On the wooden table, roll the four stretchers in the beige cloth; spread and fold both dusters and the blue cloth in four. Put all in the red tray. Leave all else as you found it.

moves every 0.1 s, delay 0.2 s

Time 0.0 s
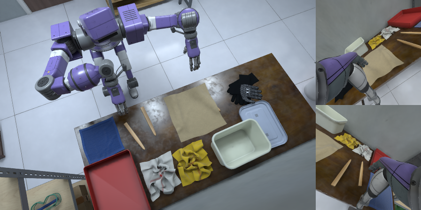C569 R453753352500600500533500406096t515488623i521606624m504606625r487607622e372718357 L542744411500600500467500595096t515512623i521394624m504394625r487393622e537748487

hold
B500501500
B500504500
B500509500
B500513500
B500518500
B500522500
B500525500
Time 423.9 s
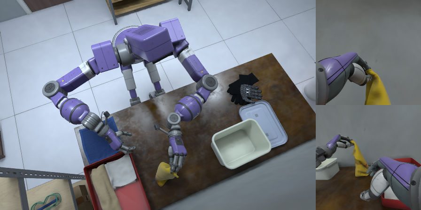C569 R465759301572569510527486405060t515509625i524584625m506584625r490540566e365745364 L515734266480539410460581544000t515455622i524443625m506449623r490457556e566749375

L496525522506501500500
L496523522506501500500
L497523522506500501500
L497524521506501501500
L497523520507501501500e508504509
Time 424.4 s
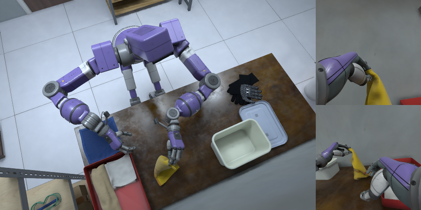C569 R465759301572569510527486405060t515509625i524584625m506584625r490540566e365745364 L513746277479548415460576552000t515455622i524443625m506449623r490457556e571753381

L496524520508501501500e508502508
L497523520508501501500
L497524520508502501500
L497523520507502501500
L497523521507501501500
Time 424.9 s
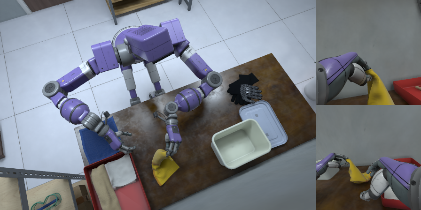C569 R465759301572569510527486405060t515509625i524584625m506584625r490540566e365745364 L511760289476559423460567563000t515455622i524443625m506449623r490457556e575756385

L497523521508501500500e507503509
L497523521508501500500e506501508
L497523521507501501500
L497524522507501501500
L496523523506501500500
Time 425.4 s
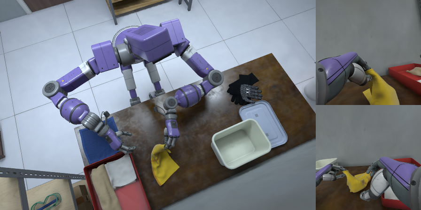C569 R465759301572569510527486405060t515509625i524584625m506584625r490540566e365745364 L510771300474567430461559571000t515455622i524443625m506449623r490457556e578759390

L496521523506501500500
L497520523506501500500e504505508
L497520524506501500500e504504508
L498519524505501500500e504505509
L500516525505502501500e507504513
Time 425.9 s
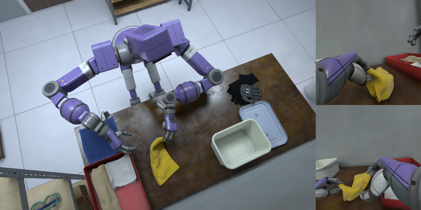C569 R465759301572569510527486405060t515509625i524584625m506584625r490540566e365745364 L508783312472574439462550578000t515455622i524443625m506449623r490457556e580763395

L502515527505503501500e510503517
L504510522504503501500e510501516
L504507516503502501500e508499513
L502504509
hold
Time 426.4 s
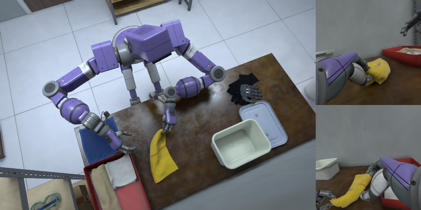C569 R465759301572569510527486405060t515509625i524584625m506584625r490540566e365745364 L509791325469578446464543583000t515455622i524443625m506449623r490457556e584765402

hold
hold
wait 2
L505500502500501500500
L511500504500502500500
L518500506500503500500
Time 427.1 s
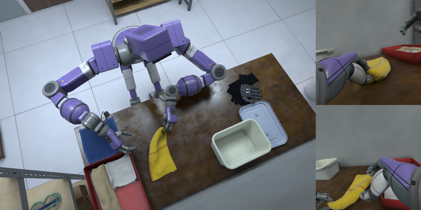C569 R465759301572569510527486405060t515509625i524584625m506584625r490540566e365745364 L509791326468578447465542583000t515455622i524443625m506449623r490457556e585764404

L522501507500504500500
L524501507500505500500
L523500507500505500500e515484528
L523500506500504500500e513484527
L523500506500504500500e511486528
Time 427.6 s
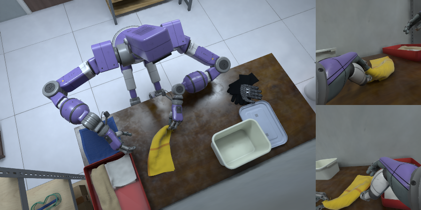C569 R465759301572569510527486405060t515509625i524584625m506584625r490540566e365745364 L519791330465578449470542585000t515455622i524443625m506449623r490457556e593758417

L523500505500505500500e509486527
L524500503500506500500
L525500500500506500500
L524501499500506500500
L524500498500506500500
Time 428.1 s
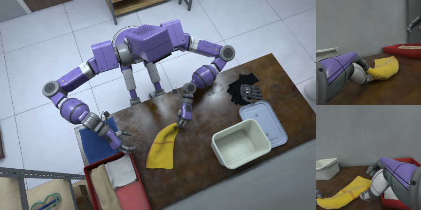C569 R465759301572569510527486405060t515509625i524584625m506584625r490540566e365745364 L531791332460578452478543588000t515455622i524443625m506449623r490457556e597751431

L524500498500505500500
L520500498500504500500
L514500498500503500500
L507500498
hold
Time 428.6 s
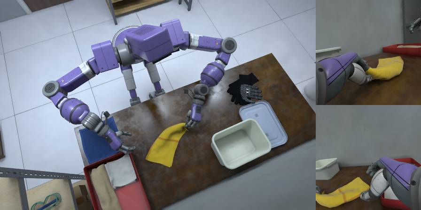C569 R465759301572569510527486405060t515509625i524584625m506584625r490540566e365745364 L542791331456578456486543589000t515455622i524443625m506449623r490457556e598747436

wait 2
Lt501493498i499507498r500501501
Lt500499500i499504499m500499501r500502504
Lt500508502i500499500m501493502r500500506
Lt500510502i500497500m501492502r500502508
Lt500510501r500502507
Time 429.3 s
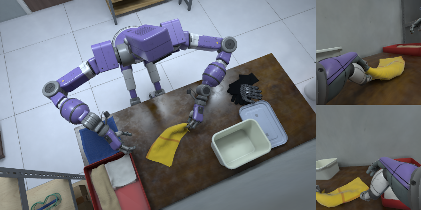C569 R465759301572569510527486405060t515509625i524584625m506584625r490540566e365745364 L543792331456578456487543589000t515457623i524443626m506447624r490458559e598747436

hold
Lt500502500
hold
Lt500503500i500497500m500497500
L501499501
Lt500502500
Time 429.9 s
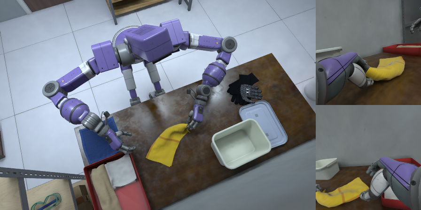C569 R465759301572569510527486405060t515509625i524584625m506584625r490540566e365745364 L543792331456578456487543589011t515466624i524440626m507441625r490460566e598747436

hold
Lt500503500i500497500m500496500
hold
L500499500t500505500i500495500m500495500
L501498501t500504500i500496500m500496500
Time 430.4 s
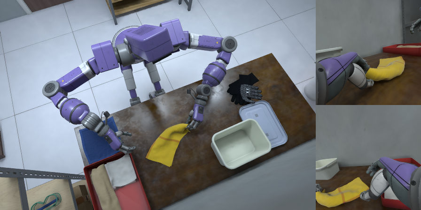C569 R465759301572569510527486405060t515509625i524584625m506584625r490540566e365745364 L543791331456578456487543589021t515471624i524436626m507435625r490460566e598747437

L502496502t500504500i500496500m500496500
L505493505t500505500i500495500m500495500
L508488508
L511483511t500506500i500494500m500495500
L510480510501500500500t500504500i500497500
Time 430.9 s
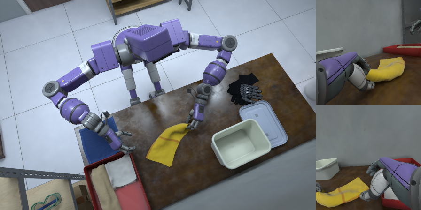C569 R465759301572569510527486405060t515509625i524584625m506584625r490540566e365745364 L545789333456578456487543589033t515477624i524429626m507429625r490460566e598744440

L506480505503499498500t500505500i500495500m500495500
L499479494505497494500
L493478482508495491500t500503500i500497500e501485471
L487479473510493489500t500503500i500498500m500498500e499480453
L485483468510493489500e495479445
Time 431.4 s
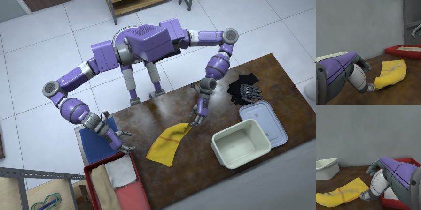C569 R465759301572569510527486405060t515509625i524584625m506584625r490540566e365745364 L548779334462583459486539591046t515483624i524423626m507422625r490460566e599737439

R500500500 L483489467509495490500e490481443
L481495467509498491500e486484445
L479499468508500493500e482485448
L478500468507500494500e480486453
L476501467507501494500e476486453
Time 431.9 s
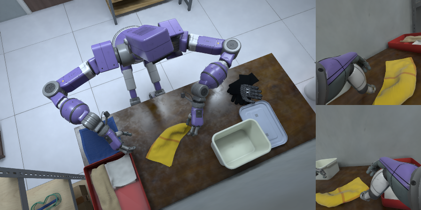C569 R465759301572569510527486405060t515509625i524584625m506584625r490540566e365745364 L540773318480594472484525596049t515486624i524421626m507421625r490460566e593728411

L474502467508501494500e472489453
L475504468508501494500e468490457
L474504468507501494500
L475505470506501494500
L476508474505500495500
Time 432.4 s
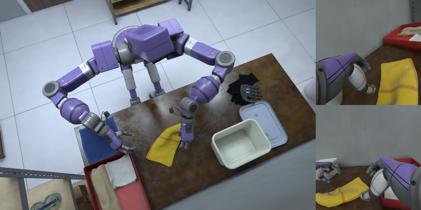C569 R465759301572569510527486405060t515509625i524584625m506584625r490540566e365745364 L526775300491599488488511599049t515486624i524421626m507421625r490460566e578722387

L477513476504500496500
L478520477504500496500e468507475
L481521480503500496500e470506479
L485517485502500497500
L491511492
